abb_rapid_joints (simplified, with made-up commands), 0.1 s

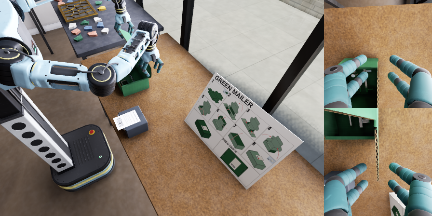R joints 72 31 -67 73 70 -96 39, 576 -190 971, 3 0 -100, 100 -2 3, 40, tips 18 -28 131, 19 28 131, -19 28 131, -19 -28 131. L joints 90 31 -96 69 -89 83 37, 584 191 971, 2 0 -100, 100 -2 2, 41, tips 18 28 131, 19 -28 131, -19 -28 131, -19 28 131. Torso joints 741. Base. Camera 271 -879 1629, 28 54 -79, 88 -47 -1
T_ROB_R: MoveAbsJ [71.9,30.7,-67.3,72.8,70.1,-96.3,38.8], v10, fine, tool0;
T_ROB_R: g_MoveTo 40.0;
T_ROB_R: Set_thumb [18.4,-28.1,131.0];
T_ROB_R: Set_index [18.6,28.1,131.5];
T_ROB_R: Set_middle [-18.6,27.9,131.2];
T_ROB_R: Set_ring [-18.6,-28.1,131.3];
T_ROB_L: MoveAbsJ [89.6,31.2,-96.2,69.2,-89.1,82.7,36.7], v10, fine, tool0;
T_ROB_L: g_MoveTo 40.5;
T_ROB_L: Set_thumb [18.5,28.4,131.0];
T_ROB_L: Set_index [18.6,-28.3,131.2];
T_ROB_L: Set_middle [-18.6,-27.6,131.3];
T_ROB_L: Set_ring [-18.6,27.6,131.1];
Set_torso [740.9];
Set_base [0.0,0.0,0.0];

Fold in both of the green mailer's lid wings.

T_ROB_R: MoveAbsJ [71.0,31.0,-67.4,73.2,69.5,-95.1,38.9], v80, fine, tool0;
T_ROB_R: Set_index [18.6,28.2,131.4];
T_ROB_R: Set_middle [-18.6,28.3,131.1];
T_ROB_R: Set_ring [-18.6,-28.1,131.2];
T_ROB_L: MoveAbsJ [88.9,31.4,-96.4,69.6,-89.9,81.5,36.9], v80, fine, tool0;
T_ROB_L: g_MoveTo 41.0;
T_ROB_L: Set_thumb [18.4,28.8,130.9];
T_ROB_L: Set_index [18.6,-28.9,131.3];
T_ROB_L: Set_middle [-18.6,-27.9,131.3];
T_ROB_L: Set_ring [-18.6,27.8,131.1];
Set_base [-0.2,0.0,0.0];
